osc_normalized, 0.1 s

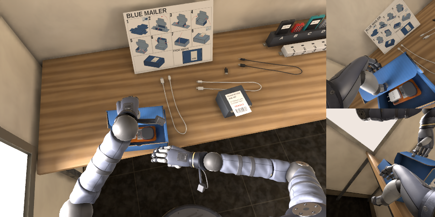R 433 19 812, 31 48 -82, 45 69 57, 70, tips 15 4 124, 21 89 125, 4 89 125, -12 89 122, -27 91 109. L 601 59 997, 13 -4 -99, -95 27 -14, 42, tips 15 -19 124, 22 -75 125, 4 -76 125, -13 -76 122, -27 -78 110. Base. Camera 216 93 1777, 42 -16 -89, -37 -93 -1

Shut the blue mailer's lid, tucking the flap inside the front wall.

[0.000, 0.000, 0.000, 0.000, 0.000, 0.000, -0.47, 0.000, 0.000, 0.000, 0.000, 0.000, 0.000, 0.000, 0.000, 0.000, 0.000, 0.000, 0.000, 0.000, 0.000, 0.000, -0.050, 0.013, -0.048, -0.036, -0.111, 0.000, 0.15, 0.000, 0.000, 0.000, 0.000, 0.000, 0.000, 0.000, 0.000, 0.000, 0.000, 0.000, 0.000, 0.000, 0.000, 0.000, 0.000, 0.000, 0.000]
